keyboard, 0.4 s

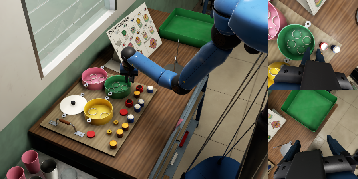R 513 973 1710, -13 91 40, 95 0 31, 94. L -21 1165 1331, 2 97 24, 100 0 -7, 22. Base. Camera 2122, 0 68 73, 100 0 0

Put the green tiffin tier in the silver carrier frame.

L> d2 f13 w5 i1 e1 x1
